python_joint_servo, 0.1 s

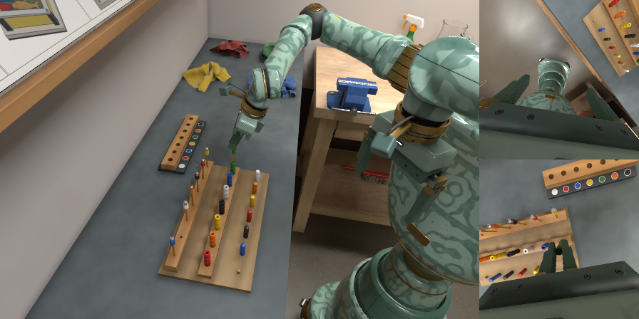R joints 119 77 -125 120 93 -87 107, 434 -418 1007, 29 -20 -94, -57 -82 1, 12. L joints 127 13 -93 104 -92 105 -124, 347 -2 1199, 0 0 -100, 0 -100 0, 110. Torso joints 367. Base. Camera 737 230 1587, -33 -67 -67, -91 41 4
right.servo_j([2.071, 1.350, -2.177, 2.098, 1.615, -1.519, 1.864])
right.gripper.move(0.012)
left.servo_j([2.223, 0.233, -1.628, 1.823, -1.606, 1.831, -2.159])
left.gripper.move(0.110)
torso.move(0.367)
base.move(0.000, 0.000, 0.000)

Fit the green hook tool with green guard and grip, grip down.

right.servo_j([2.110, 1.365, -2.150, 2.109, 1.682, -1.581, 1.863])
right.gripper.move(0.000)
left.servo_j([2.225, 0.236, -1.625, 1.828, -1.605, 1.832, -2.157])
